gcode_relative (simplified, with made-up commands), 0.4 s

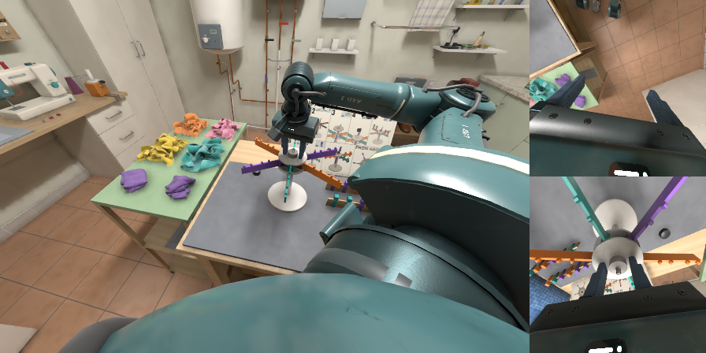R 357 -410 225, 8 -19 -98, 93 38 0, 39. L 387 228 506, 0 0 -100, 0 100 0, 110. Base. Head -42 44. Camera 90 -55 543, 54 -48 -69, -67 -74 0

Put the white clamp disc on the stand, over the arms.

T1 G91 G1 X2.1 Y-1.1 Z18.8 A0.2 B0.2 C-0.2 S40.1
